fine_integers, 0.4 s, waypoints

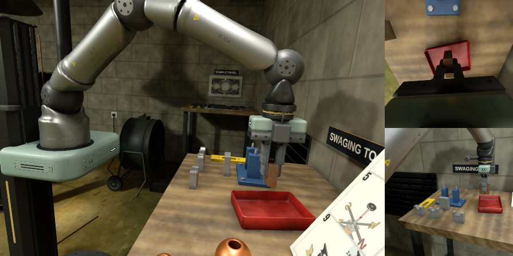R 669 -133 97, 0 1 -100, 100 8 0, 19. Camera 558 -614 278, -15 97 -20, 99 16 5
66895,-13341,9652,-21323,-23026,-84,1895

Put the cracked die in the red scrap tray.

67175,-16446,7313,-21263,-23134,-80,0
